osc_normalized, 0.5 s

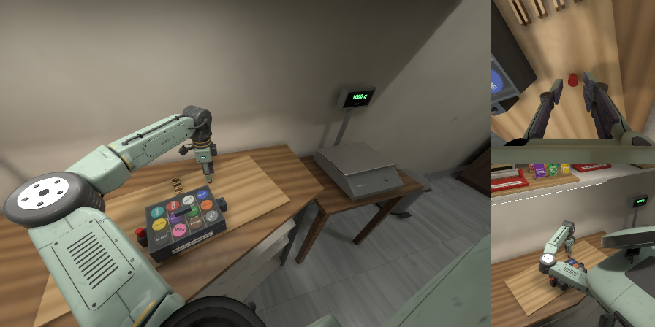R 745 -118 880, 0 0 -100, 96 -30 0, 36. Base. Camera 233 -38 1349, 69 -34 -64, -44 -90 0

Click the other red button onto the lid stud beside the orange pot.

[-0.001, -0.003, -0.105, 0.000, 0.000, 0.000, 0.40, 0.000, 0.000, 0.000]
